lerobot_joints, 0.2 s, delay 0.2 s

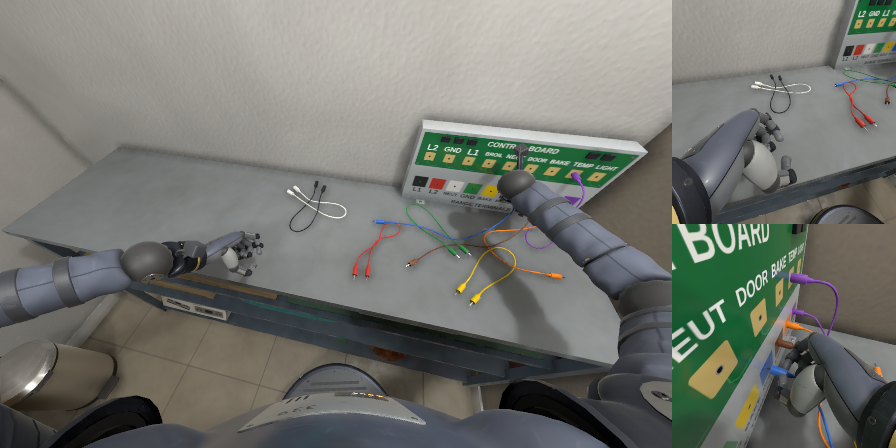R joints 42 56 -45 78 18 -80 133, 607 -573 76, 53 -13 -84, -23 -97 0, 1, tips 18 35 107, 18 57 109, 6 45 62, -10 43 56, -22 42 51. L joints 71 79 -102 128 53 -20 67, 410 182 91, -10 -56 -82, -98 18 0, 13, tips 17 -27 107, 17 -67 107, 7 -44 74, -10 -40 66, -22 -39 60. Torso joints 751. Base. Head -2 52. Camera 124 -3 596, 62 -2 -78, -3 -100 0
{"right_j1.pos": 42.0, "right_j2.pos": 56.4, "right_j3.pos": -45.4, "right_j4.pos": 78.0, "right_j5.pos": 17.9, "right_j6.pos": -80.2, "right_j7.pos": 133.1, "right_grip.pos": 1, "right_thumb_x.pos": 17.8, "right_thumb_y.pos": 34.9, "right_thumb_z.pos": 106.9, "right_index_x.pos": 18.3, "right_index_y.pos": 56.9, "right_index_z.pos": 109.2, "right_middle_x.pos": 6.5, "right_middle_y.pos": 44.7, "right_middle_z.pos": 62.3, "right_ring_x.pos": -10.4, "right_ring_y.pos": 42.9, "right_ring_z.pos": 55.7, "right_little_x.pos": -22.1, "right_little_y.pos": 42.1, "right_little_z.pos": 50.6, "left_j1.pos": 71.4, "left_j2.pos": 78.5, "left_j3.pos": -102.4, "left_j4.pos": 128.1, "left_j5.pos": 52.8, "left_j6.pos": -20.4, "left_j7.pos": 67.0, "left_grip.pos": 14, "left_thumb_x.pos": 16.8, "left_thumb_y.pos": -27.3, "left_thumb_z.pos": 106.7, "left_index_x.pos": 17.3, "left_index_y.pos": -67.1, "left_index_z.pos": 107.2, "left_middle_x.pos": 6.5, "left_middle_y.pos": -43.6, "left_middle_z.pos": 74.0, "left_ring_x.pos": -10.0, "left_ring_y.pos": -40.2, "left_ring_z.pos": 66.2, "left_little_x.pos": -21.6, "left_little_y.pos": -39.2, "left_little_z.pos": 59.7, "t1.pos": 751.3, "forward.pos": 0.0, "left.pos": 0.0, "turn_left.pos": 0.0, "pan.pos": -1.9, "tilt.pos": 51.8}

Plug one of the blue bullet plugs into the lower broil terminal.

{"right_j1.pos": 42.7, "right_j2.pos": 54.0, "right_j3.pos": -45.5, "right_j4.pos": 75.0, "right_j5.pos": 14.1, "right_j6.pos": -78.6, "right_j7.pos": 136.4, "right_grip.pos": 0, "right_thumb_x.pos": 21.8, "right_thumb_y.pos": 54.9, "right_thumb_z.pos": 93.9, "right_index_x.pos": 23.3, "right_index_y.pos": 36.9, "right_index_z.pos": 94.2, "right_middle_x.pos": 6.5, "right_middle_y.pos": 44.7, "right_middle_z.pos": 62.3, "right_ring_x.pos": -10.5, "right_ring_y.pos": 42.8, "right_ring_z.pos": 55.6, "right_little_x.pos": -22.3, "right_little_y.pos": 41.9, "right_little_z.pos": 50.2, "left_j1.pos": 71.5, "left_j2.pos": 78.1, "left_j3.pos": -102.5, "left_j4.pos": 127.5, "left_j5.pos": 53.3, "left_j6.pos": -20.4, "left_j7.pos": 66.7, "left_grip.pos": 14, "left_thumb_x.pos": 16.8, "left_thumb_y.pos": -27.4, "left_thumb_z.pos": 106.7, "left_index_x.pos": 18.0, "left_index_y.pos": -67.4, "left_index_z.pos": 107.3, "left_middle_x.pos": 6.5, "left_middle_y.pos": -43.6, "left_middle_z.pos": 74.2, "left_ring_x.pos": -10.1, "left_ring_y.pos": -40.4, "left_ring_z.pos": 66.2, "left_little_x.pos": -21.2, "left_little_y.pos": -39.3, "left_little_z.pos": 59.2, "t1.pos": 751.3, "forward.pos": 0.0, "left.pos": 0.0, "turn_left.pos": 0.0, "pan.pos": -1.9, "tilt.pos": 51.8}
